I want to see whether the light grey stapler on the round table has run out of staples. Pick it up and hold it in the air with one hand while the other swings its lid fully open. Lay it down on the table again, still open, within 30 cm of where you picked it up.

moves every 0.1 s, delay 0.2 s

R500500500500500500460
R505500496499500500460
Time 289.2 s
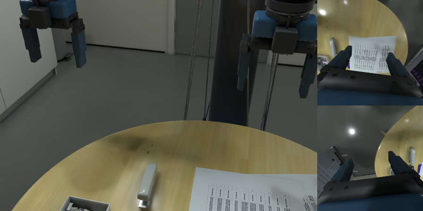C534 R448580411500600500597500474094e489546475 L550578378500600500597500474094e591543442

R511500490499499500460
R521500481498499501500
R531499471497498501461
R537500466496498500500
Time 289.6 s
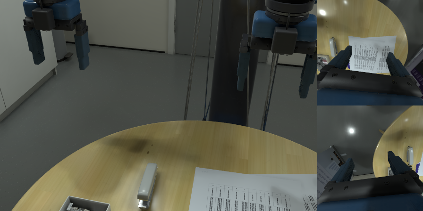C534 R453580406499600498597500475077e491546474 L550578378500600500597500474094e590543442

R539500464496498500500
R539500463495498501500
R539500464495498501500
R539500464496497500500
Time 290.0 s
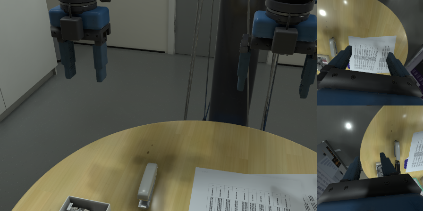C534 R470580390498600492598500478053e496544467 L550578378500600500597500474094e590543442

R539500464496497500500
R538500465495498501500
R536500468495498501500
R528499475
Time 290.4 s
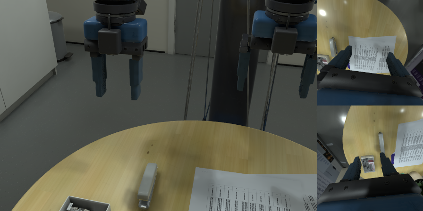C534 R489580372497599486598500482053e502540459 L550578378500600500597500474094e590543442

R516499484498499500500
R507500493
R502500498
hold
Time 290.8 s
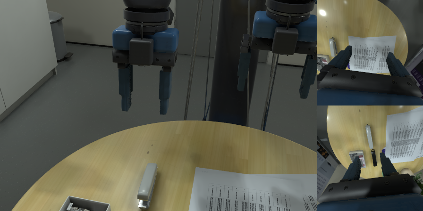C534 R495580366497599483599500484053e505537454 L550578378500600500597500474094e590543442

hold
hold
R500502501 L501502500
R500508501e500509501 L500508500e500508500
R500515500e500517500 L500515501e500517500
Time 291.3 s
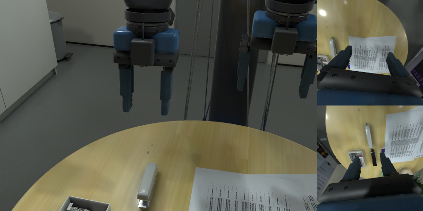C534 R495581366497599483599500484053e505537454 L550578378500600500597500474094e591543442

R500522500e500522500 L500521500e500522500
R500526499e500522501 L500526500e501522501
R500525500e500521501 L500525500e501521501
R500520500e500520501 L500521500e500520500
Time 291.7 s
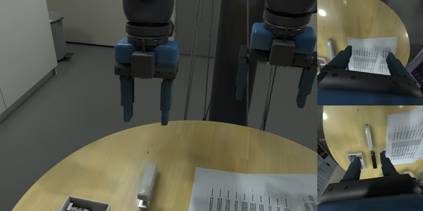C534 R495589366497599483599500484053e505546455 L550586378500600500597500474094e591552443

R500518501e500521501 L500519500e500520500
R500519501e500521501 L500520501e500520500
R500519500e500520500 L500519501e500520500
R500518500e500520500 L500517500e500520500
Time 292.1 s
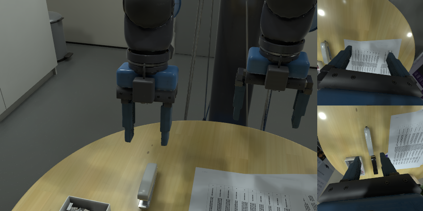C534 R495598366497599483599500484053e505555455 L550596378500600500597500474094e591561443

R500513500e500520499 L500513500e499519498
R500506500 L500506500
hold
hold
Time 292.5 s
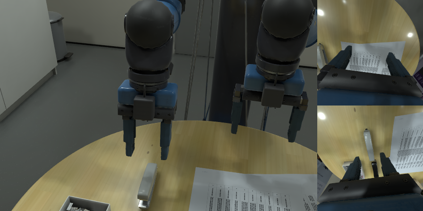C534 R495605366497599483599500484053e505562454 L550603378500600500597500474094e590568442

hold
hold
R500506494500500500490
R498513488
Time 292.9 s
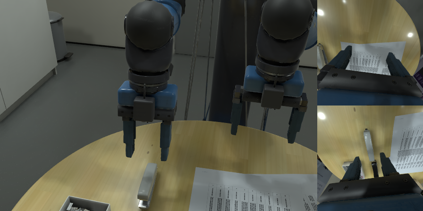C534 R495605366497599483599500484053e505562454 L550603378500600500597500474094e591568442

R497519482
R497524478
R497525482
R498521489
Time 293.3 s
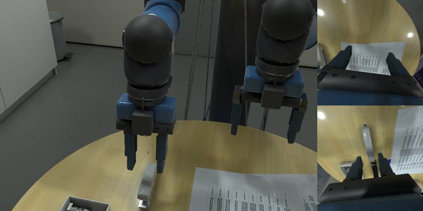C534 R494614359497599483599500484043e505556448 L550603378500600500597500474094e591568442

R499514495
R500507499
R500502500
hold
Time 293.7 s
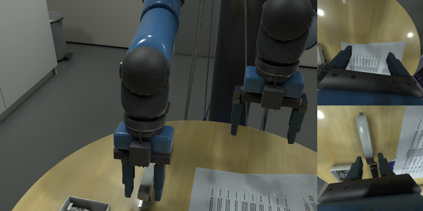C534 R494621356497599483599500484043e504553445 L550603378500600500597500474094e591568442

hold
R500500499500500500460
R500500500500500500460
R500499500500500500460
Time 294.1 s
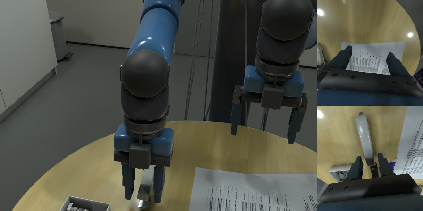C534 R494621356497599483599500484043e504553444 L550603378500600500597500474094e591568442

hold
R500499500499500500473
hold
R500500500500500500500
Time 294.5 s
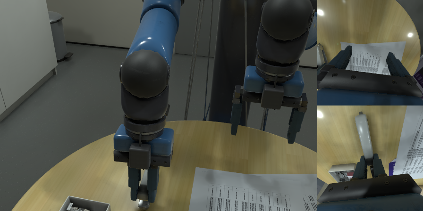C534 R494621356497598482599500484021e504553445 L550603378500600500597500474094e591568442

hold
hold
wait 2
R500493501 L496500500502498501460
R500486501499499500500 L491500499504495503460
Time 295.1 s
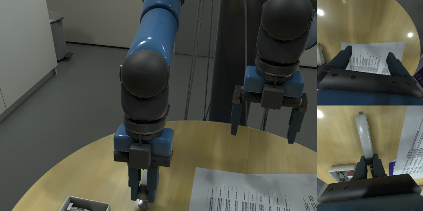C534 R494621356497598483599500484020e504553444 L550603378500600500597500474094e591568442

R501478504498496499500 L485500498506491505460
R503473507496493498500 L481500498508488507460
R504472511493490497500 L479499498509487507472
R505473514491487497500 L478498498510487506500
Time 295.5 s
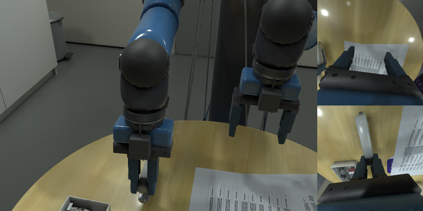C534 R494613357499598480599499488020e504557449 L545603377494600507599507484067e589565438

R506474516490485497500 L478496499510487506500
R506475515490484497500 L480494500511487506500
R506478515491485497500 L481493500511487506500
R506480515491485496500 L481492499511487505500
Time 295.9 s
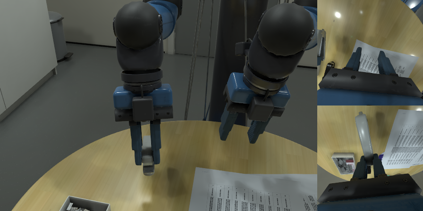C534 R497600363510593465599494512020e503566460 L535602377481596522598517510046e586559431

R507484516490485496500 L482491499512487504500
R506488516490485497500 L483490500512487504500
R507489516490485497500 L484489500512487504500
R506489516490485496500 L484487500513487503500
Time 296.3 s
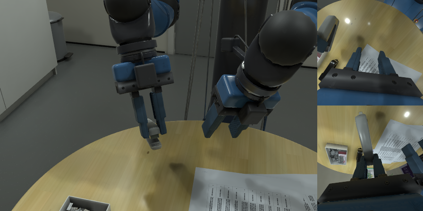C534 R499593370522587456594493532020e502571469 L527599376471590533593520530046e583554426

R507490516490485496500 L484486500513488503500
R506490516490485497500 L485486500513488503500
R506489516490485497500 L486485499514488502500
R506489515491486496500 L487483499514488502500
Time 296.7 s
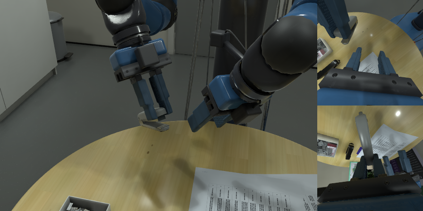C534 R503588378539577450582496557021e501575477 L519592376458579544583514553046e582548421

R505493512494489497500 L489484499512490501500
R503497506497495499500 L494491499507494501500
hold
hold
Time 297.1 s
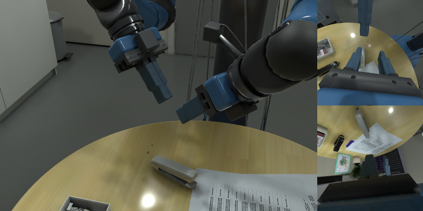C534 R505585382549571449572499569000e501576481 L515586376451571550575506566046e581543417

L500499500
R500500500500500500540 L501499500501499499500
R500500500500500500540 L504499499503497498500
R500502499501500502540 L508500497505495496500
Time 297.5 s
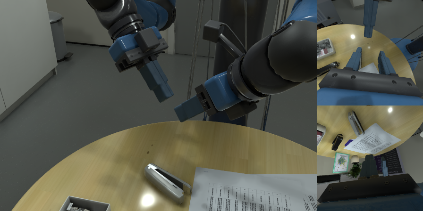C534 R505585382549571449572499569000e501576481 L515586376450570551574505567046e581543417

R500507497504499505540 L513500495507492493500
R500513495508498508540 L516499494510490492500
R499518493510498511529 L517499493511489491500
R499521492512498513500 L517499493511489491500
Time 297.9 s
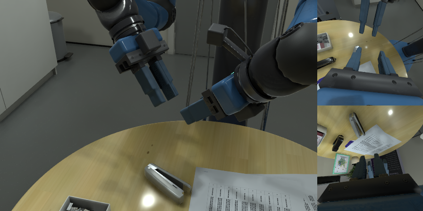C534 R504587381546575453572500570038e501575478 L519586374450569552567493574046e583542415

R499522491512498514500 L516499493510489491500
R499521491512498514500 L515500494509491492500
R498520492512498514500 L510500496507494495500
R498520492512498513500 L506499498504496497500
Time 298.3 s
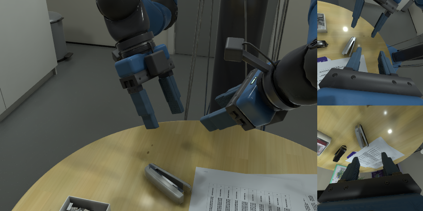C534 R504597378531590469569501572060e502570468 L526586371451568555552472581046e586539412

R498520492512498513500
R498519492512498513500
R498517493511498513500 L500500500500500500500
R499513494509499510500
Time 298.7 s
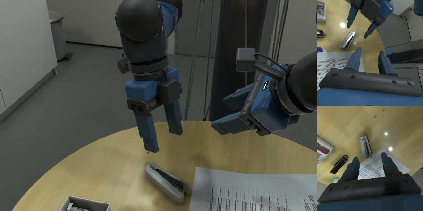C534 R503607373511599490566500575060e505564457 L528586370451567556546466582046e587539411

R500507497505499506500
R500503499502499503500
hold
hold
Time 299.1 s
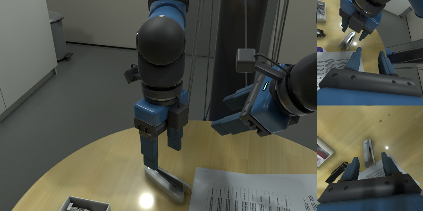C534 R503611372500600500565500576060e508560451 L529586370451567556546466582046e587538411

R499507500
R499515500
R499522500
R498525500
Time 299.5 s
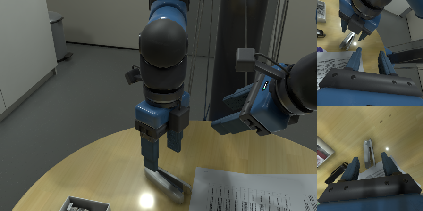C534 R502614372500600500565500576060e507560451 L529586370451567556546466582046e587538411

R499522500
R500515500
R500508500
R500503500
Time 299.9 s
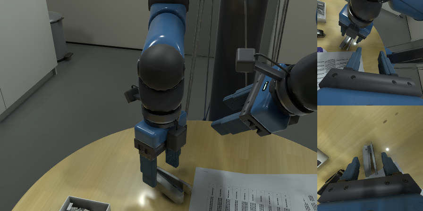C534 R502624372500600500565500576060e507559451 L528586370451567556546466582046e587538411

hold
hold
R500500500500500500462
hold
hold
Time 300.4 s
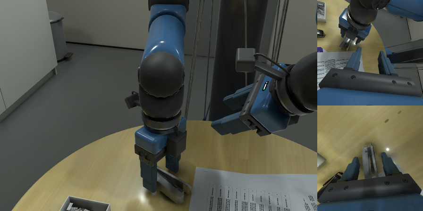C534 R502625372500600500565500576060e507559451 L529586370451567556546466582046e587538411

hold
hold
hold
R500499501
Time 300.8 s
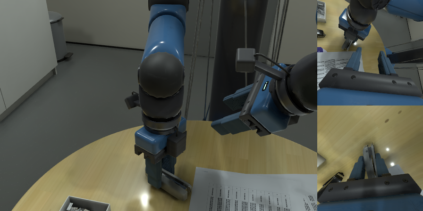C534 R502625372500600500565500576027e507559451 L529586370451567556546466582046e587538411

R500499501500500500493
R500499500500500500504
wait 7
R500493500
R500485501
R500478502497501501500
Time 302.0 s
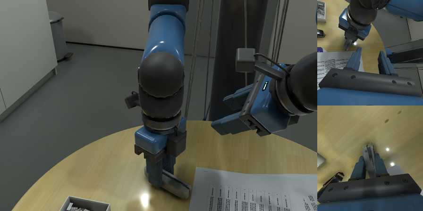C534 R502624372500600500565500576027e507559451 L529586370451567556546466582046e587538411

R500475504493502501500 L500499501
R499478507489503501500 L498498502501499499500
R497483509486505501500 L496498503502498498500
R496486509484506501500 L493497503503497498500
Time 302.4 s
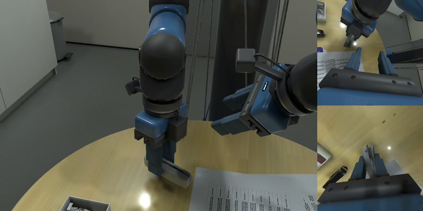C534 R502615373499600492566506575027e508565458 L528586370451566556546465582046e587538411

R497486510483506501500 L490496504503496497500
R497485510482506501500 L489495504504496496500
R497484510482505501500 L489495504504496496500
R497485510483505501500 L489495504504495497500
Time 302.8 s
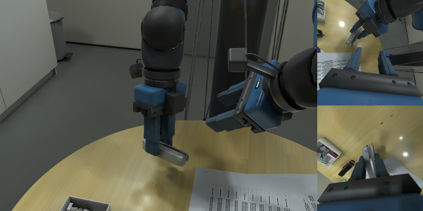C534 R500608377495593465573528563027e509574475 L524584372451566557539458582046e585537411

R497485510483506501500 L489495505504495497500
R497484510483506501500 L489495505504496497500
R496484511482506501500 L489495504504496496500
R496484511482506501500 L489495504505495496500
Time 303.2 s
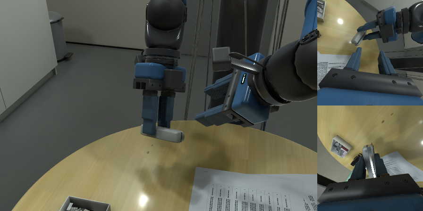C534 R499602381490583445576542549027e510579491 L520583373450565557532452582046e582537412

R497484511483505501500 L489495504505495497500
R497485510485505501500 L490496504504496497500
R497487508487504501500 L492497503503497497500
R499492505492503501500 L495498502
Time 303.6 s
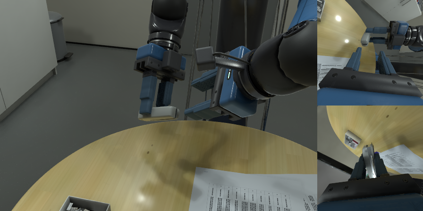C534 R497595386483566426579554530027e511581507 L515581375450564559524445580046e580535412

R500497502496501501500 L498499501500499500500
R500499500 L499499500500499500500
hold
hold
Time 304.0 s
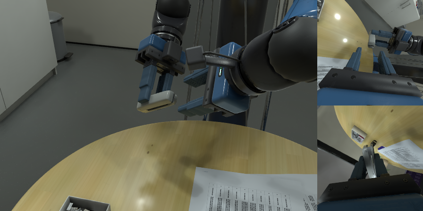C534 R497592388480557420579558521027e511581511 L513580376450564558520443580046e579535412

hold
L497504505
L494510510
L490514514
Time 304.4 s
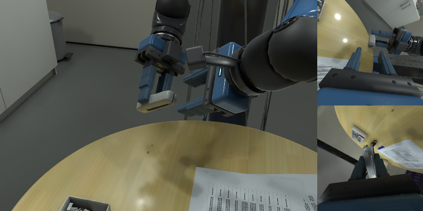C534 R497592388480557420579558521027e511581511 L512580377450564558520443580046e579536413

L488516515
L490513513
L493508508
L497503504
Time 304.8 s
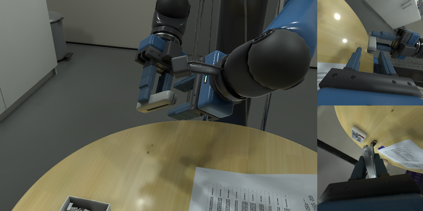C534 R497592388480557421579558521027e511581511 L508587383450564559520443580046e577540417

L499501502
hold
L500500500500500500460
L500500500500500500460
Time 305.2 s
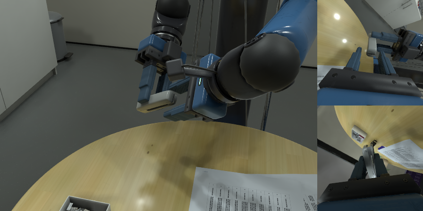C534 R497592388480557421579558521027e511581511 L507588384450563559520443580046e577541418

L500499500500500500460
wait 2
L500500500500500500460
L500500500500500500471
hold
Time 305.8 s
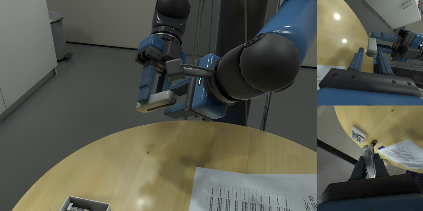C534 R497592388480557421579558521027e511581511 L507588384450563559520443579022e577541417

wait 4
R500500501500501500531
hold
hold
hold
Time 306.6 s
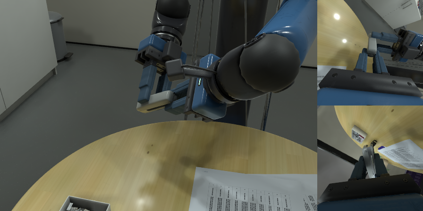C534 R497592388479557421579558521027e511581511 L507588384450563559521443579020e577540417

hold
R500499500
hold
hold
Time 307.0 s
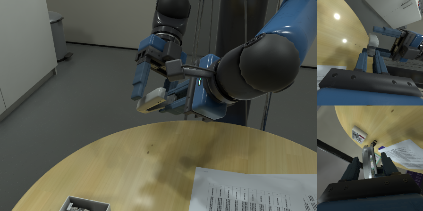C534 R497592388479557421579558521058e511581511 L507588383450564558520443580020e577540417

R501498503
R502494508
R504489514500499499500 L501500500500501501500
R505485519501498498500 L500500500499502502500
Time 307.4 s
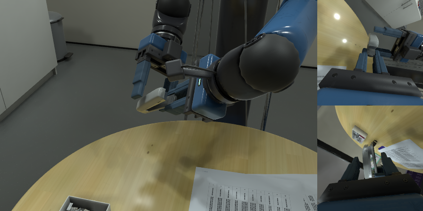C534 R497590390479557421579557521058e511581512 L507588383450563559521443579020e577541417

R504485516502496496488 L500500500496503504500
R502489507504493492500 L500501500493506506500
R501492499506490490500 L500503499491509508500
R501493494507489489500 L499503499490510510500
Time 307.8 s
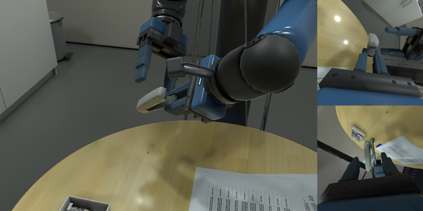C534 R499585396489561422582551528050e512581514 L507588383449564558528449581020e577541418

R500494493507488488500 L499503499490511510500
R500493494507488488500 L499503499490511510500
R500492495507488488500 L499502498489511511500
R500493495508488488500 L500503499489511511500
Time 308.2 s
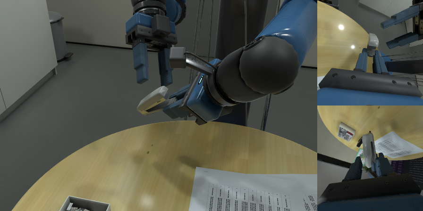C534 R499582393514569428582532547046e509581502 L507590383449565556548467581020e577542418

R500492494508488488500 L500503499490510510500
R500492494507488488500 L499503499490510510500
R500493496506490489500 L499503499491509509500
R499493497505492491500 L500502500493507507500
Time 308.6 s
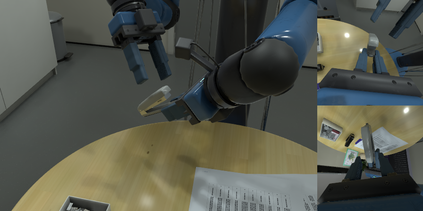C534 R499579390539571441576511564046e502578488 L506592382447565554565490576020e578543419

R499495498504494494500 L500500500496505504500
L500499500498502502500
hold
hold
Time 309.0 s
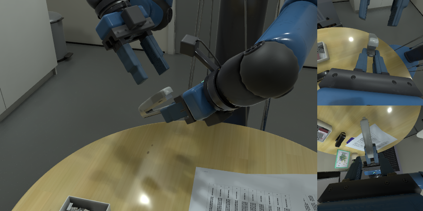C534 R499577389551570449570500571046e498576482 L506592382446566553571500571020e578543419

R501499500500500500500
hold
R500500500
R502503498
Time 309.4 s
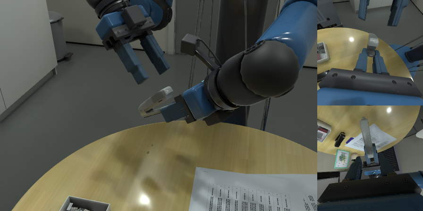C534 R499577389551570449570500571046e498576482 L506592382446566553570500571020e578543419

R506506495
R510510491
R513514488
R512514489
